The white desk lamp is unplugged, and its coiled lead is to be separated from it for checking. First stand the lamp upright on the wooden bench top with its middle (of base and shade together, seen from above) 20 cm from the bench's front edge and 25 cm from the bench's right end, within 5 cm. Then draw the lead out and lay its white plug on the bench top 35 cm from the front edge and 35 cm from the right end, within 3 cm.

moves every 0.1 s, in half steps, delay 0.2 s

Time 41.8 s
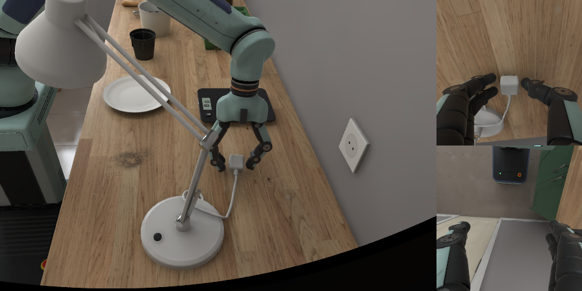C542 R345561325500600500599500512153t500408677i515590678m485590678e288513390 L527644397500598479600500500046t500534676i515465678m485466678e448535408

Lt500495500i500505500m500505500
Lt500495500i500505500m500505500
Lt500495500i500505500m500505500
Lt500501500i500505500m500500499
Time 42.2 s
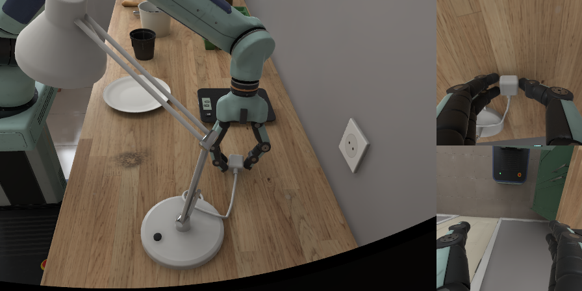C542 R345561325500600500599500512153t500408677i515590678m485590678e288513390 L527644397500598479600500500035t500529677i515471678m485471678e448535408

Lt500497499i500502499m500503499
Lt500492497i500504498m500507498
Lt500487496i500507498m500509498
Lt500487496i500508498m500509498
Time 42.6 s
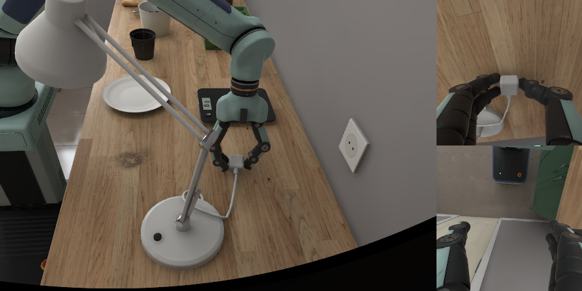C542 R345561325500600500599500512153t500408677i515590678m485590678e288513390 L527644398500598479600500500033t500529677i515474678m485472678e448535408

hold
Lm500510497
hold
hold
L500500498
